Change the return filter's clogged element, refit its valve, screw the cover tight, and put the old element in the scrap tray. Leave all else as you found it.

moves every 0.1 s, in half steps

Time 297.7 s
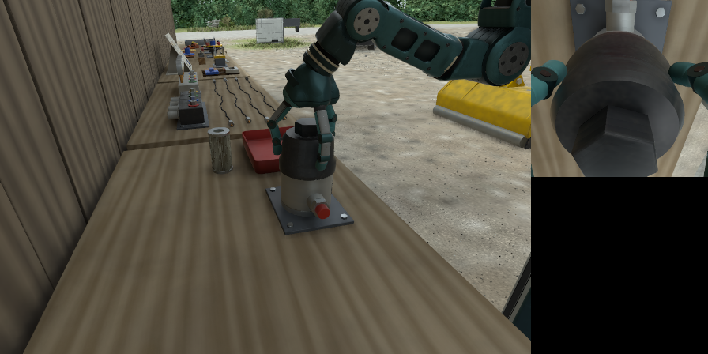C528 R518559390500600499596500473101t500439653i550529653m451528653e598520396

R500494500500504500500t500498500i501501500m499501500
R500472500500514500500t500495500i505503500m495503500
R499448498500526500500t500490500i511506500m488507500
R488434493500532500500t500486500i514508500m484509500
R476436485502536499500t500485500i515508500m484509500
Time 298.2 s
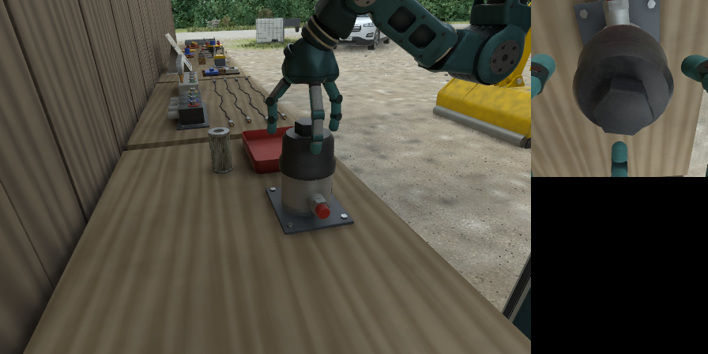C528 R516548389499600500589501454129t500426653i563536653m438536653e592519394

R457464473501534497500t500489500i513507499m487508499
R442498465499528498500t500492499
R459516476500516500500i504502500
R485520491500506500500t500498500
R500514500500502500500
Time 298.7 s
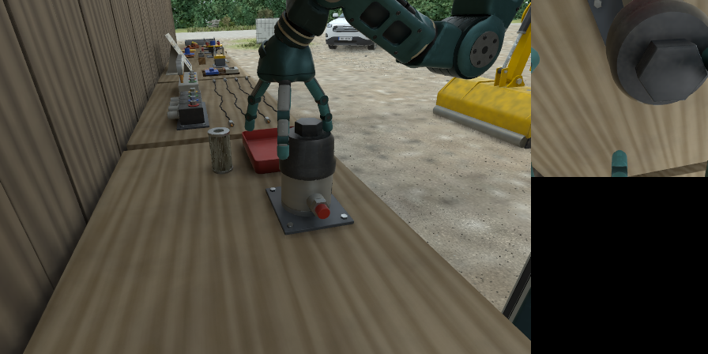C528 R507548383500600500580500439148t500415652i575543652m427542652e580515389

hold
Rt500501500i498499501
hold
R499506503
R492504510
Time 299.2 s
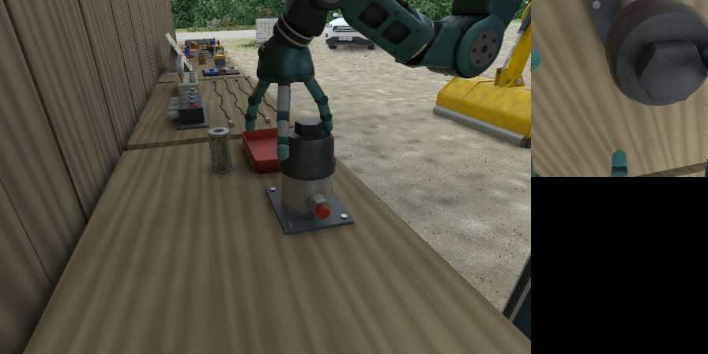C528 R507548383501600500579499439148t500416652i574543652m427542652e579515389

R482502521i498499501
R470502531i497498501
R460502530
R452500518i495497502
R448500500i494496503
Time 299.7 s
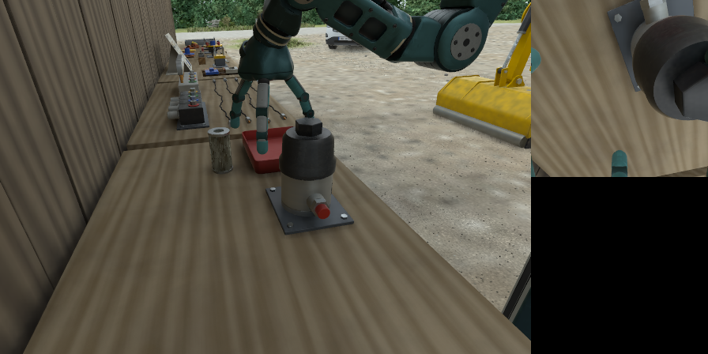C528 R497548389501600500579499439148t500416652i577544651m427542652e573512391

R454500480i493496503
R465500463i492495504
R481500451i492495504
R501500445i492495503
R522502448
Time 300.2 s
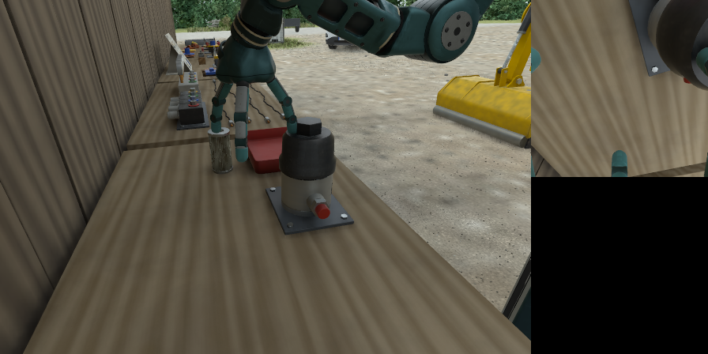C528 R491547380501600500580500440148t500416652i571541653m427542652e566508386

R538504459
R548504479i497499501
R554506496i499500501
R553508516i502501500
R546510535i506503499
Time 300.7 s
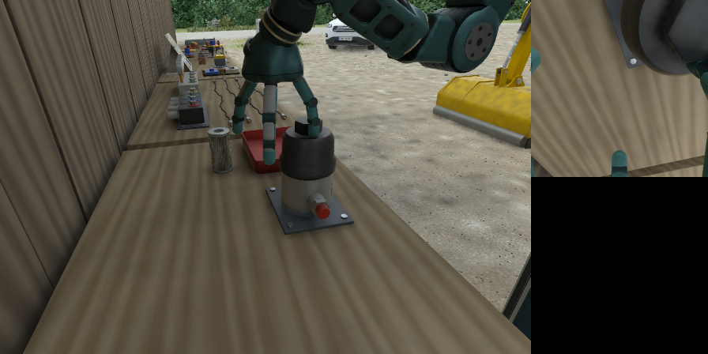C528 R502546376501600500579500439146t500416652i565538655m427542652e573512385

R529510553i508504498
R508508561i508505497
R484504560
R466502548
R454502525
